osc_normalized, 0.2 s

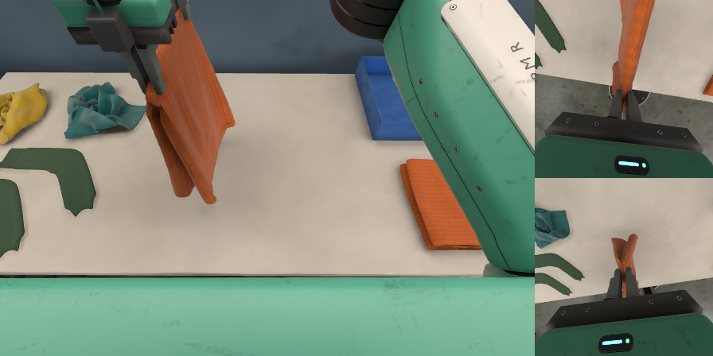R 663 167 423, 0 0 -100, -1 -100 0, 8. L 446 170 424, 0 -1 -100, 0 -100 1, 8. Base. Head 0 57. Camera 126 2 669, 54 0 -84, 0 -100 0

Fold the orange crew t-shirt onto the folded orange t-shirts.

[-0.001, -0.027, -0.001, -0.003, 0.002, -0.041, 0.86, -0.003, 0.008, 0.005, -0.001, 0.002, -0.042, 0.86, 0.000, 0.000, 0.000, 0.000, 0.000]
